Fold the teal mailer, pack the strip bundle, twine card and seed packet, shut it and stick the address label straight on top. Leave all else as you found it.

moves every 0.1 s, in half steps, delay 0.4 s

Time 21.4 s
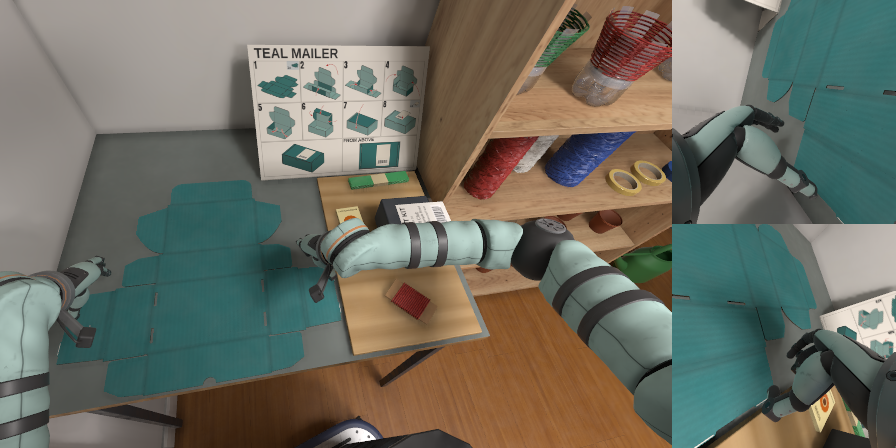C555 R507653327518598500434512574030t513510591i513569591m505537562e589600312 L406650304468595496488491401081t513510603i518411604m503410605e437621216

R502528496 L503526499
R503518499 L504516497
R503512499 L502512496
L501512498
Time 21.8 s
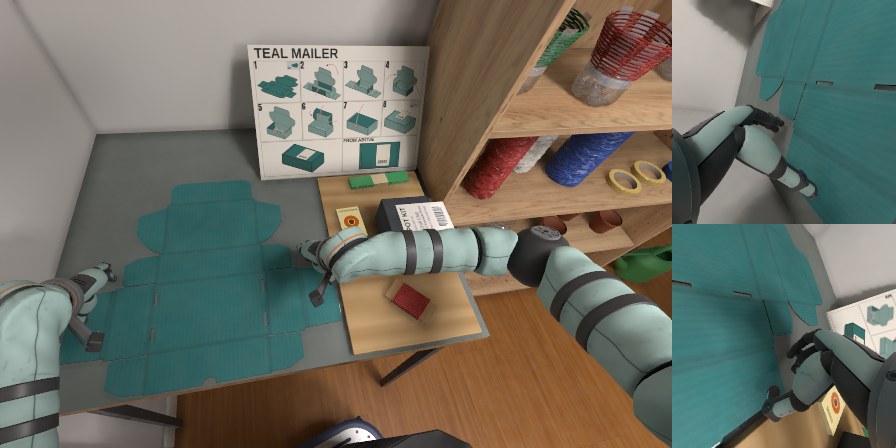C555 R507660328518598500434512574030t513510591i513569591m505537562e589603310 L406657304468595495488491401081t513510603i518411604m503410605e438623215

R503510499i500501502
Li503502501
Ri500501503
R502508496 L500508500
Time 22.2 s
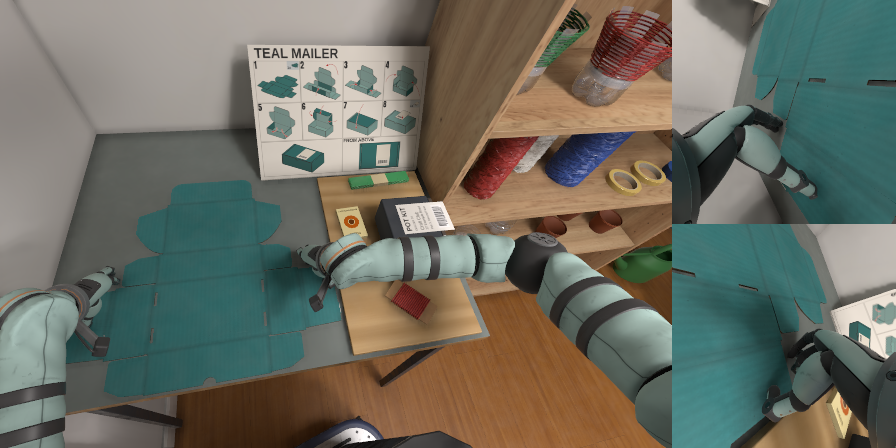C555 R507663328517598501434511575030t513510591i513569590m505537562e588605309 L407660304468595497488493401081t513510603i516410604m503410605e439624214

R504500493i500501504 L504500496i504502501m501500500
R504492487 L510494489e506508496
R505494485i500500503 L512492486m502501500
R506498483 L513494487i503503501m500501500
R507498477499502497500 L511494487498502499500
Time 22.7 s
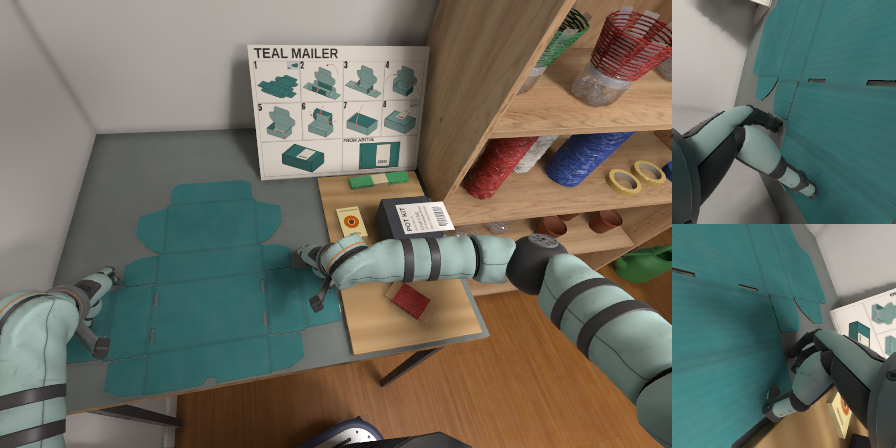C555 R507663328517599501434510575030t513510591i513569589m505537562e588605309 L407660304468595498488494401081t513510603i516410604m503410605e439624214

R508498470499504497500i500498501 L506496487498504499500m499500500
R510500461498508499500i500498500 L504498487497508501500
R512500453498510499500 L505498485500510500500
R513500446498510499500 L504498482500510500500i500501500
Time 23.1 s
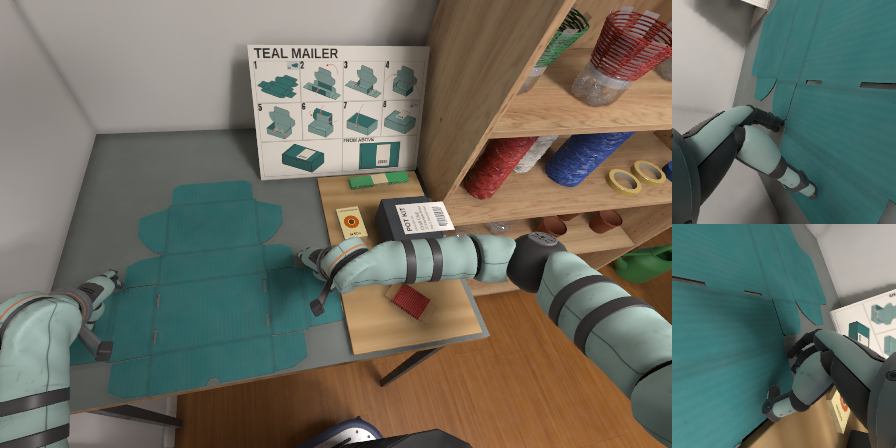C555 R508662325518598501435511575031t513510591i512571593m505537562e590605309 L409659302468595496488492401081t513510603i519411604m504411605e440626212

R512500444500510500500i501498499 L507498481498510499500
R512500444500510500500 L507498481498510499500
R510498447498510499500e492514489 L506498483500510500500
R508498457498508499500 L504498487499508502500
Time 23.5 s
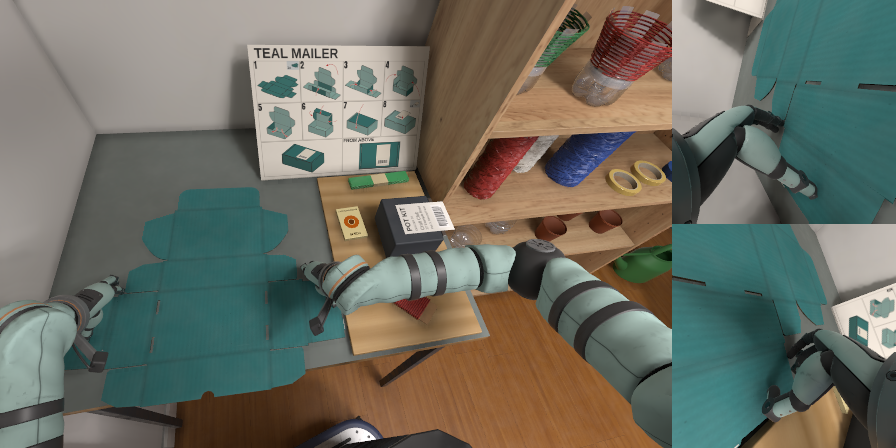C555 R510662316518598499439512579031t513510591i512570593m505537562e590608308 L410659299468595498483492402081t513510603i519412604m503411605e440626209

R505498471 L503498490499506502500
R504498488501502498500 L501498498500504500500i500501500
R503494504i500500499 L497492505
R500476509500500500500i499501499 L505460509499506497500i499502500
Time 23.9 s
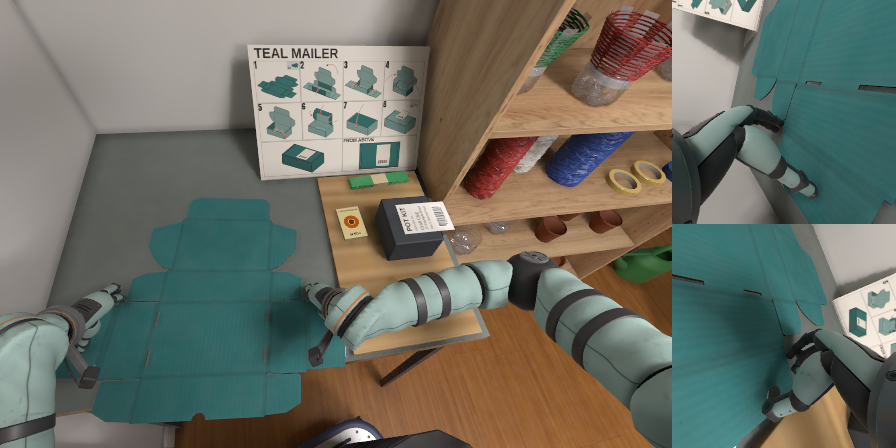C555 R512662305518598498445512583030t513510591i513568592m505537562e590612305 L411659295468595500475492403081t513510603i519412604m503411605e439627205

R498460508499498502500 L516432508499514497500i499499500
R493466510502492505500i500501500 L536450504498524495500
R487480513504488511500 L553480501497530492500
R484490514505486512500 L560496501498534490500i500499500
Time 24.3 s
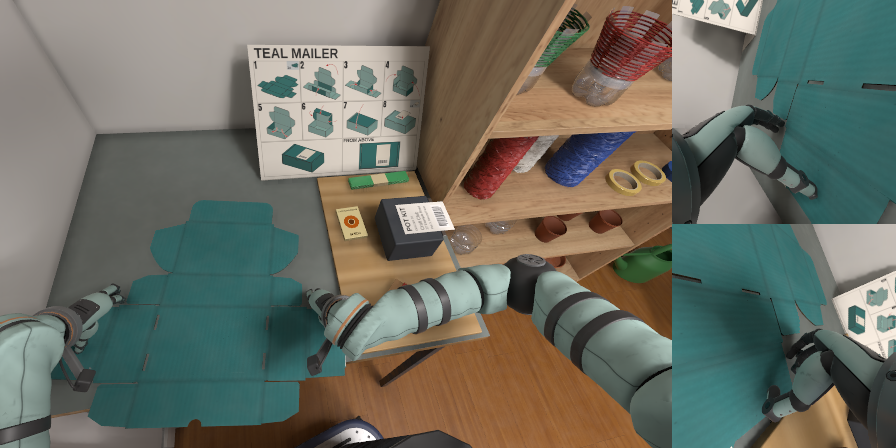C555 R512662303518598498447512584030t513510591i513568591m505537562e589613304 L411658295468595501472492404081t513510603i519413604m503411605e438626205

R484496514505486512500 L559500502498536490500e508504511
R482498514504486511500 L559500502498536490500
R482500514504486511500 L562500501498536490500
R484498514505486513500 L560500501498536490500
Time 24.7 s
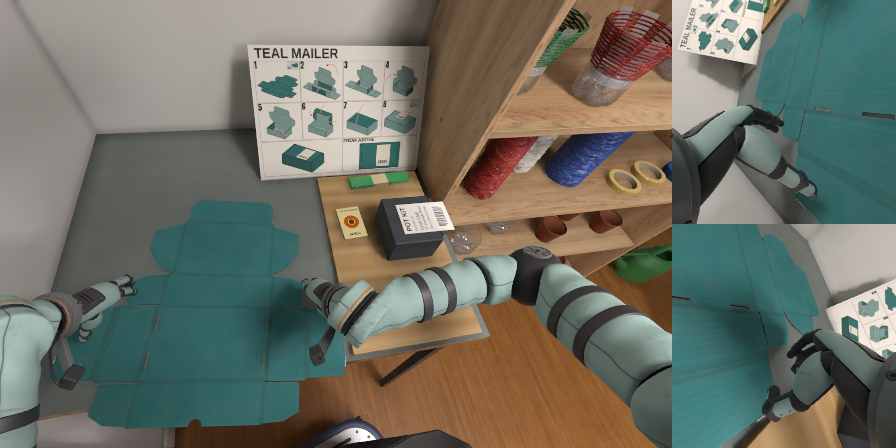C555 R509656306513599500441507580030t513510591i513569591m505537562e590610306 L419650297473596505454492411081t513510603i518411604m503411605e435623207

R484498514505486513500 L559500502498536490500
R484498514505486512500 L559500502498536490500
R484498514504486511500 L557504501500536491500
R484500514503486513500 L548526502499530493500
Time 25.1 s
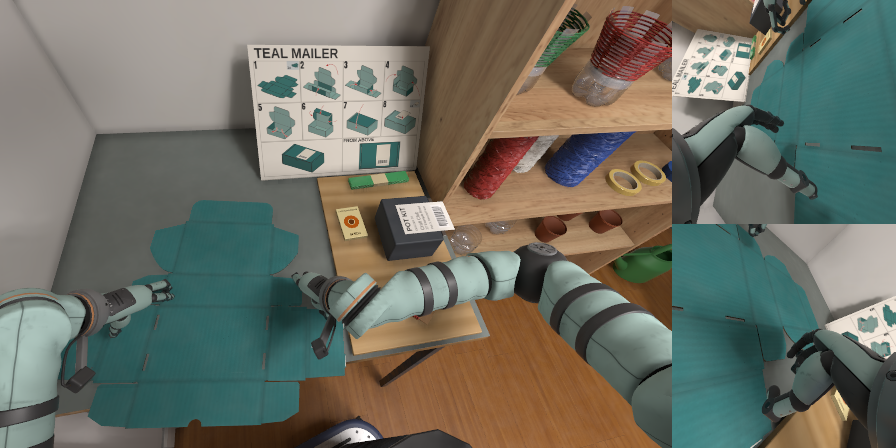C555 R505656310505600505432500573030t513510591i513569591m505537562e591609307 L432650298482598510431495427081t513510603i518410604m503411605e436624209

R485500513505486513500 L538548501498522495500
R483498512505486512500 L522540500500512496500e526516511
R485498513504488511500 L508524497
R492498507503492508500 L501514498
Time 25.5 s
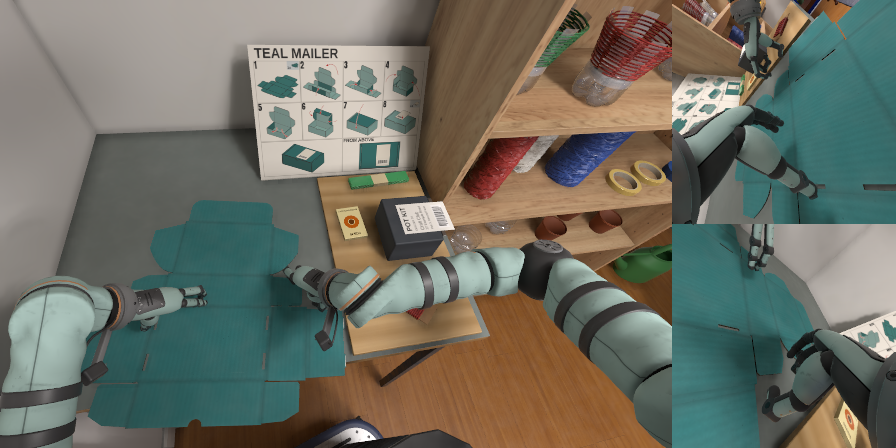C555 R500656313496600508425491565030t513510591i513569591m505537562e593608308 L445652298492599513414500449081t513510603i518410604m503411605e438623213

L499510497
R500498500
hold
L498510499i500501500m501499501
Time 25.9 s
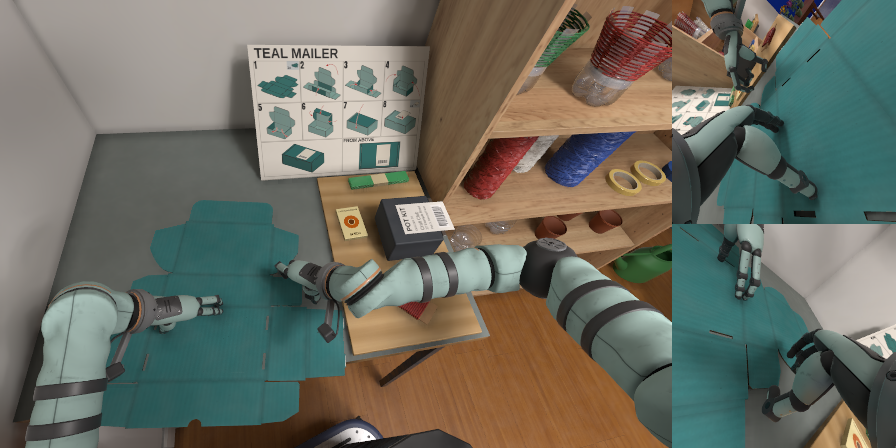C555 R496657316487599510420483558030t513510591i513569591m505537562e594607308 L449660299495599514410502456081t513511603i518410604m503411605e442626215

hold
R498500499 Lt502499500m501499501
R501512498500502500500 L502510501
R504526500e500508496 L504510502497502501500i501501500
R502526501 Lt502498501
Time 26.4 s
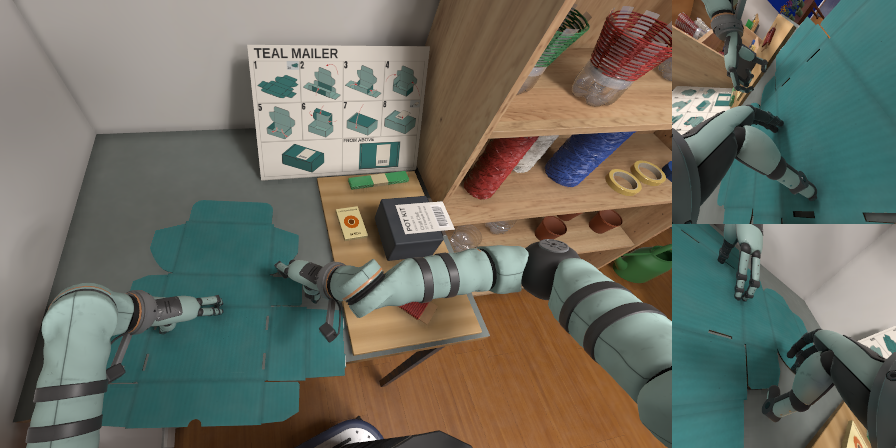C555 R496657316486598511420482557030t513510591i513569591m505537562e595607308 L449660299495599514410502456081t512511603i517411604m503411605e442626215

R500518500 Lm501498501
R496508500 Lt501497501i500502501
R493502501 Lt501496501i500500501m501497501
R491500500 Li500499500
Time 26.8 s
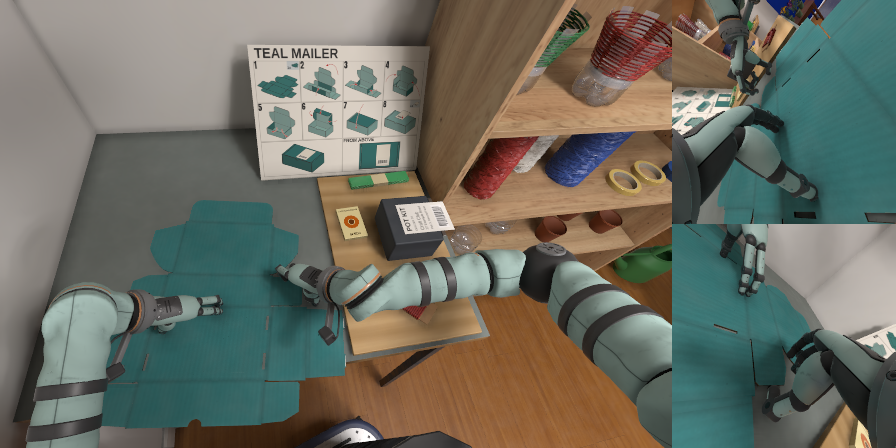C555 R497661316486598511420482558030t513510591i513569591m505537562e595608307 L449660299496599514410503456081t513512602i518411604m503412605e442626215

R491498500 Lm501496501
R493492501
R496486500 Lt501495501i499498499m501496500
R496478500t502501500 Lm501495500
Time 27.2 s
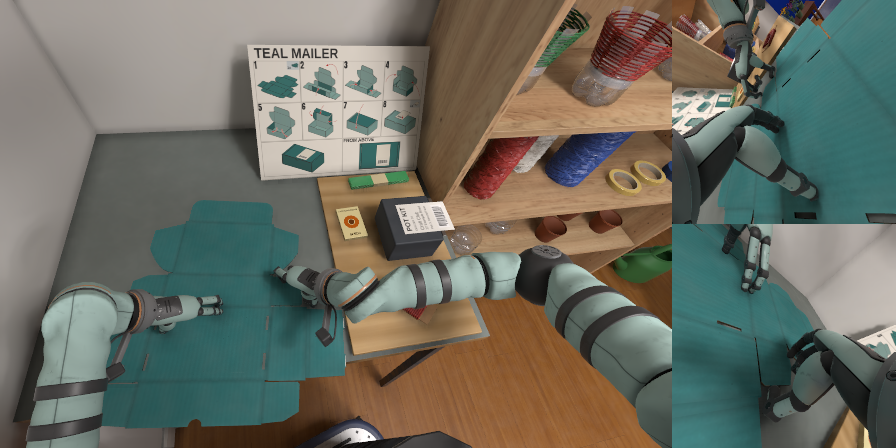C555 R496662316486598511420482558030t513510591i513569591m505537562e593609307 L449660299496599514410503456081t513512603i518412604m503412605e442626215

R494474499
R491472500 L503512499t501495501i500496498m501495499
R487470500t503502499 Lt501495501
R482468500 Lt501494501m502495499
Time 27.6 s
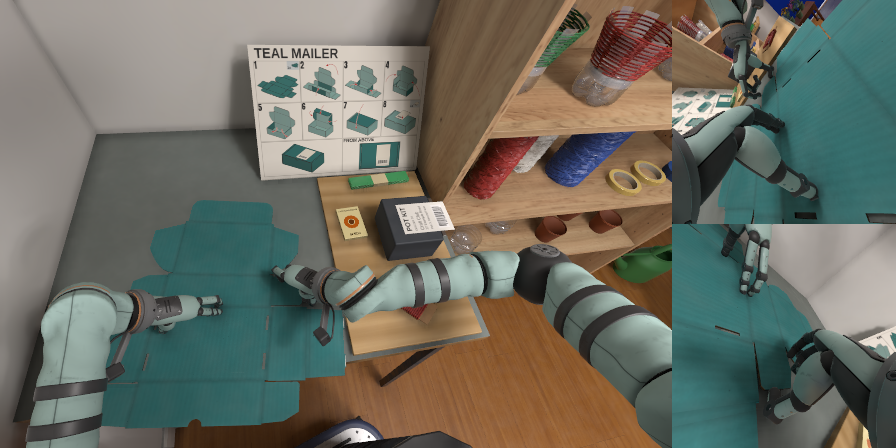C555 R495661316486598511420482558032t511509591i513569591m505537562e592609307 L449660299496599514410503456081t513512603i518413605m503412606e442626215

R476468499 Li501496498
R470470498t503502499 Lt501493501i501495498m502495500
R465474498 Lt501494501m502495500
R459480498t503502499 Lt501495501
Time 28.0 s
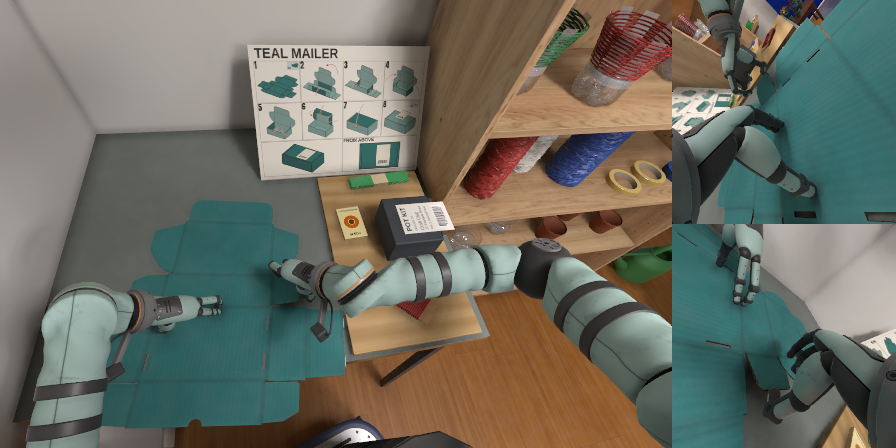C555 R493655316486598511420482558032t511509591i513569591m505537562e591607308 L449660299495599514410502456081t513511603i517413605m503411605e442626215

R453486499e455490500 Lt501496501
R453496499 Lt501496500
R454506498t502499500
R456518498t501498500 Lm501496500
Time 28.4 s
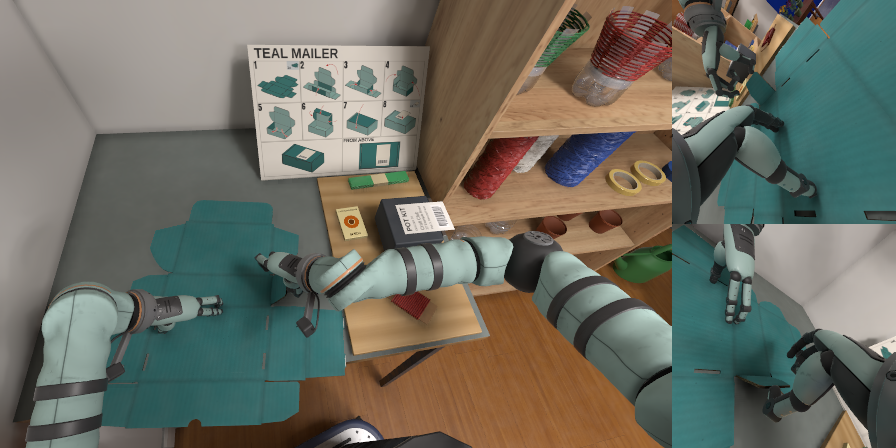C555 R487648316486598510420482557030t512511590i513569591m505537562e586604310 L449660299495599514410502456081t513510603i518411604m503410605e442626215

R458526499t500497500 Lm501497500
R461528498t499497500
R468532498 Li500498499
R476538499t499498500 Lm501498500
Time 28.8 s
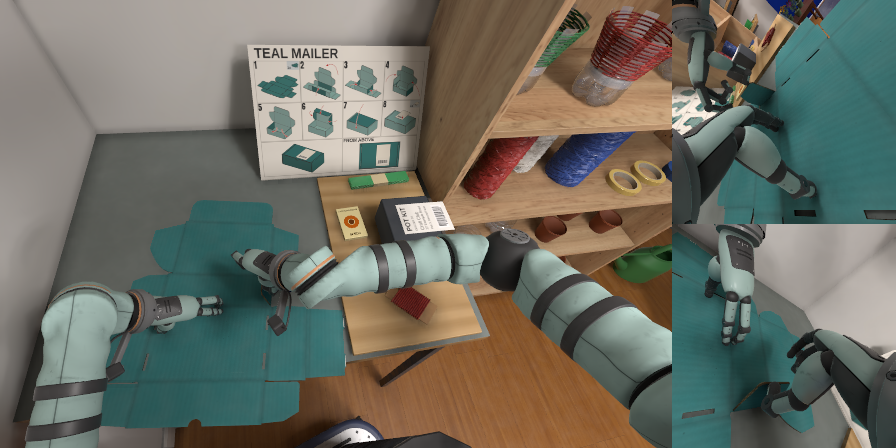C555 R477647316486598510420483558027t515513590i513569591m505537562e576603309 L449660299495599514410502456081t513510602i518410604m504409605e442626215

R485532499t499499500
R506496501500504500500t499499500 Li500498499
R530456503500508500500t499499500e526486520 Lt501496501
R543450503 Lm501499500
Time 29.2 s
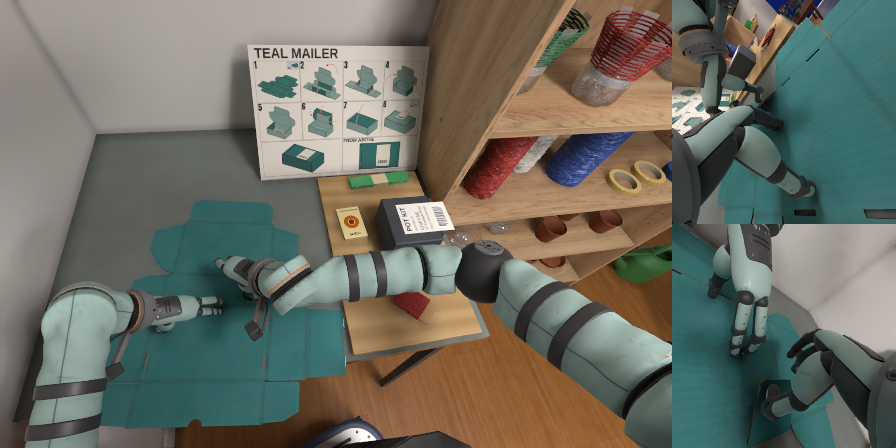C555 R468656315486598510420483558031t514510591i513569591m505537562e567605305 L449660299495599514410502456081t513510602i518410604m504409605e442626215

R547460499500504500500t499500500
R547462472500512500500
R543462441498522499500t500501500
R529478418500524500500
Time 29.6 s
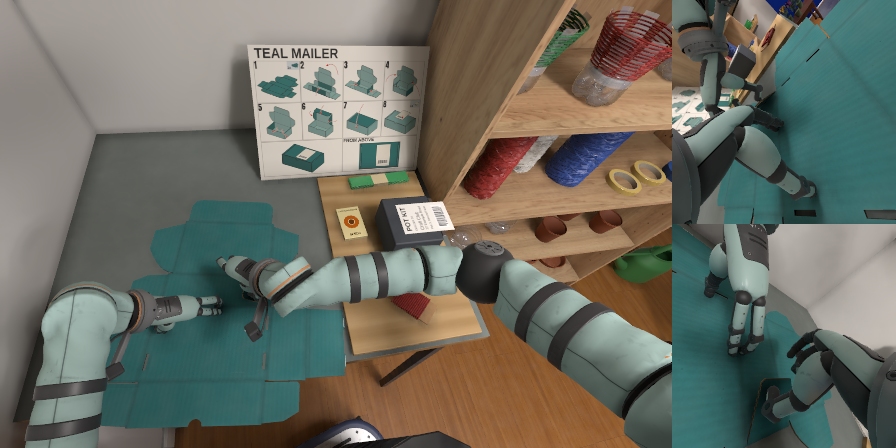C555 R471653315486598511422482560032t513509591i513569591m505537562e568606305 L449660299495599514410502456081t513510602i518411604m504409605e442626215

R516500408500522500500e476548459 Lm500498501
R509510404501520498500e468552448
R505514404501520498500e464556433
R495518406502518501500e459554424
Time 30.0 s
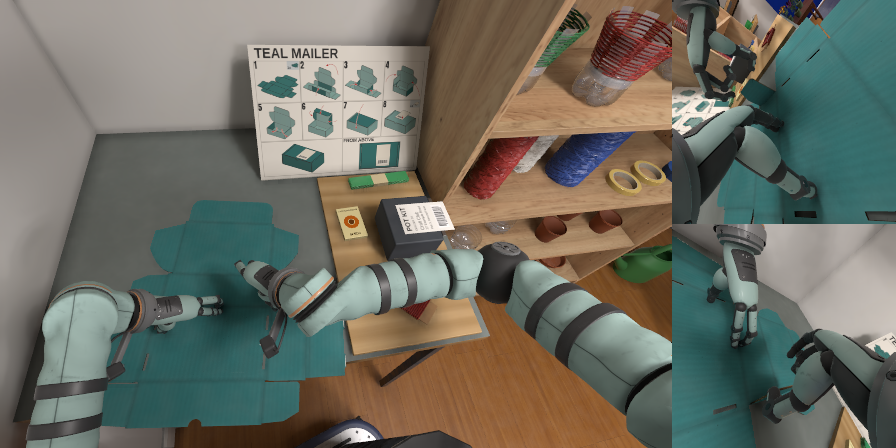C555 R480645307487598512430482569031t512509591i513569591m505537562e575608306 L449660299495599514410502456081t513511602i518411604m504410605e442626215

R482522409505516503500e454546422 Li501497498m501499500
R469524413509512504500e449534423
R458526417512510508500e441512435 Li501497498
R453528419512508508500e431488450
